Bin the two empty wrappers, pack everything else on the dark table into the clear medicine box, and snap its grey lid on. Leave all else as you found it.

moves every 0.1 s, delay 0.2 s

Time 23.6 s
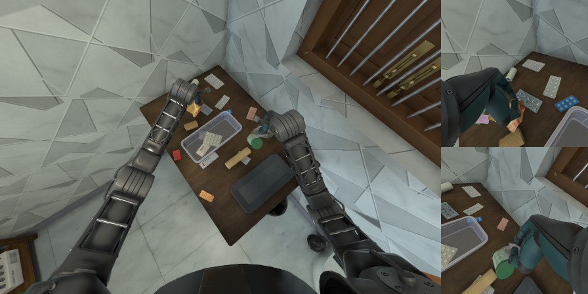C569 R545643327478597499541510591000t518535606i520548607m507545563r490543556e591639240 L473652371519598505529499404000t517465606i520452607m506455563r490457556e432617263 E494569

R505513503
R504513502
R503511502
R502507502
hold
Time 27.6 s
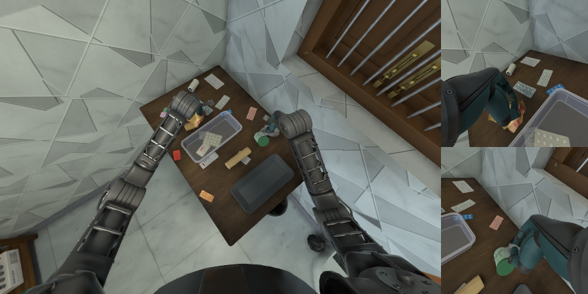C569 R553651331477597498540511591000t518535606i520548607m507545563r490543556e595639235 L478648347519598505529500404000t517465606i520452607m506455563r490457556e422629249 E494569

R502510493 L515501431
R503510493 L516502431
R504509493 L517502431e493514468
R505509494500499500500 L516503432e494512470
R506509496500497501500e510498490 L515509437e495511469
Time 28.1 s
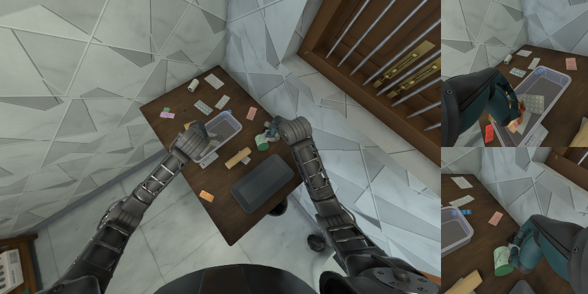C569 R555656327477597498540511591000t518535606i520548607m507545563r490543556e597640230 L486648310519598505529499404000t517465606i520452607m506455563r490457556e417638232 E494569

R508510496500495502500 L514519445e496510469
R512509497501493503500 L512532462e495507472
R514509498501491504500 L509542479e494504477
R514509500501490504500 L507546492
R515509500501489504500 L507544498
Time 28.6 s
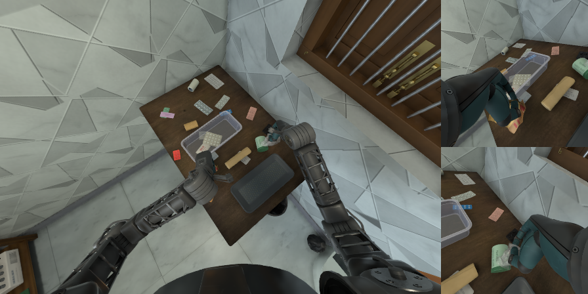C569 R560661325474597496531512594000t518535606i520548607m507545563r490543556e602638224 L492660286519598505530499404000t517465606i520452607m506455563r490457556e414642218 E494569

R515509500501489504500 L508538502
R515509499501490505500 L509532504
R515509500501490505500 L510528506
R516509500502490504500 L510526507
R515509499501490504500 L510524507e508502504
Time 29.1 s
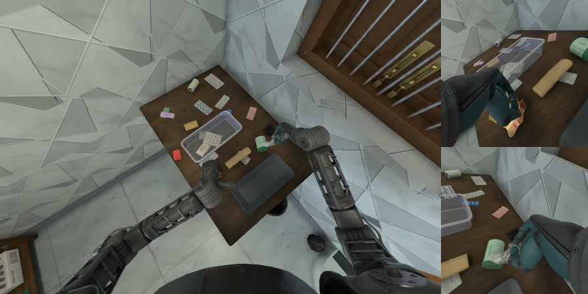C569 R566665325468595493515512598000t518535606i520548607m507545563r490543556e609635219 L496677287519598504529499404000t517465606i520452607m506455563r490457556e417644213 E494569

R514509499501490504500 L509521506e507501505
R512507500501491503500 L505512504t501495497i501502496m500500502r500501502
R510506500501493503500 L502504502t500505501i498487500m500501505r500501505
R506504499500496502500 L500500500t499511500i497478501m500503508r500504507
Lt499513501i497478502m500501509r500502507
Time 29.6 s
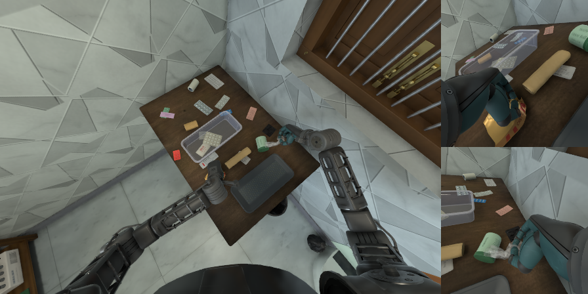C569 R573669324464593490497510599000t518535606i520548607m507545563r490543556e614632218 L500686290519598504530499404000t517465606i520451606m506455564r490458557e420644215 E494569

Li498488500r500501506
Lt500504500r500499503
Li500499500
hold
hold
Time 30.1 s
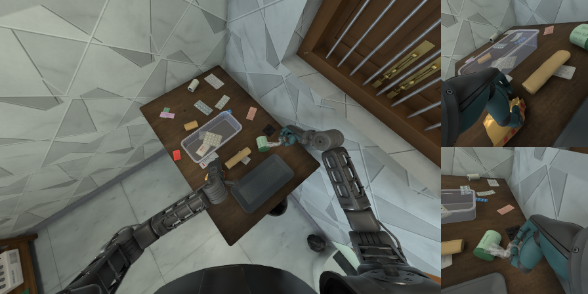C569 R574670324463592489495510599000t518535606i520548607m507545563r490543556e614631218 L500686290519598505529499404020t517478606i517428607m506457574r490460566e420644215 E494569

L500490500t498509505i498489507
L500478500t499514513i498480517
L501464501t499522517i499477516
L503458503t501519512
L513459510500501498500t500511504i500495501e513499519
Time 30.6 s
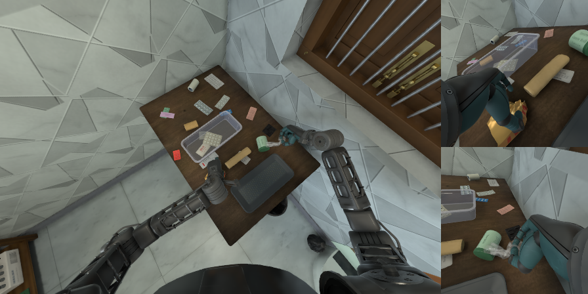C569 R574670324463592489495510599000t518535606i520548607m507545563r490543556e614631218 L500679290519598505529499404046t516493620i514407624m506457574r490460566e420644216 E494569

L526468517501502497500t499505501i500499500e523499525
L541482527501503496500t499502500e534498529
L552495533501504496500e542496528
L557502536502505495500e544493528
L557503536502505494500e544490527
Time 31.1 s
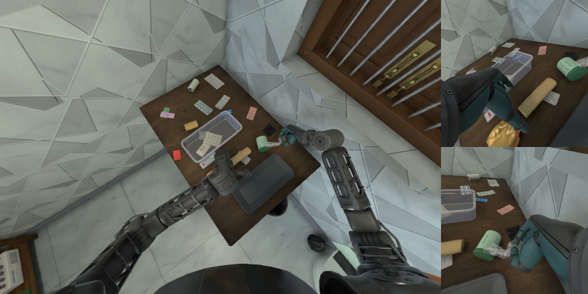C569 R574669324463592489495510599000t518535606i520548607m507545563r490543556e614631218 L515666299524597505526498403061t515505625i515401626m506457574r490460566e433643227 E494569

L557503536502504494500e537482535
L557503537502504494500e530471547
L555503537502504494500e525461554
L550503535502504495500e525458549
L539502527502503496500e523464536
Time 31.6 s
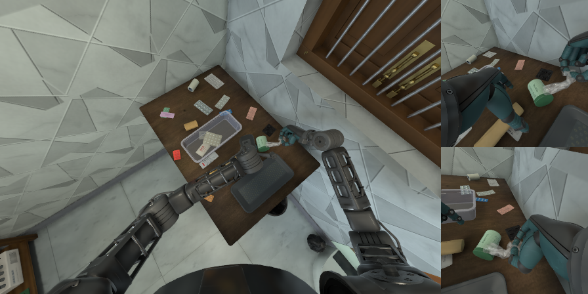C569 R574670324463592489495510599000t518535606i520548607m507545563r490543556e614631218 L544667317533594505518499402061t515506624i515401626m506457574r490460566e451632247 E494569

L527502519501502496500e518474522
L513502509e509486510
hold
hold
L500500500
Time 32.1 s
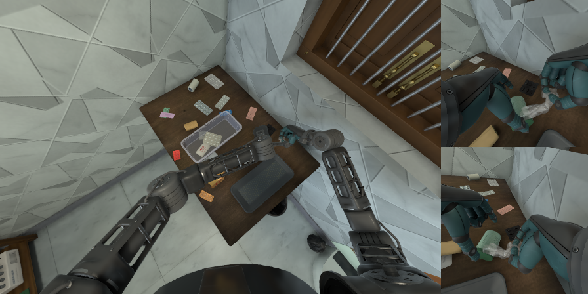C569 R574670324463592489495510599000t518535606i520548607m507545563r490543556e614631218 L556668325538592505515500401061t515506624i515401626m506457574r490460566e459621258 E494569

hold
hold
hold
hold
L500508500500499500500e501498502
L501516500500497500500e503495504
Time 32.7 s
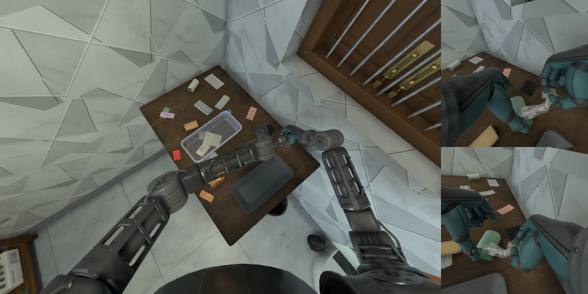C569 R574670324463592489495510599000t518535606i520548607m507545563r490543556e614631218 L556668326538592505515500401061t515506624i515401626m506457574r490460566e459621258 E494569

L501521500e504493505
L501520500e503493505
L500519501e503493505
L499517501t500495500i500504500e503493505
L499511500e502495503
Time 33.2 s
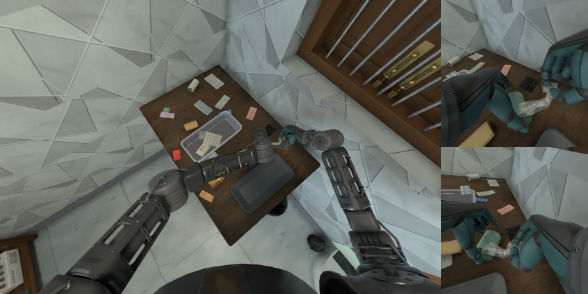C569 R574670324463592489495510599000t518535606i520548607m507545563r490543556e614631218 L557676326538592506517500402061t515506624i515401626m506457574r490460566e460618260 E494569

L500506500t500496500i500503500e501498501
L500502500t500496500i500503500
L500502500t500496500i500503500
Lt500496499i500503500
Lt500496496i500503499
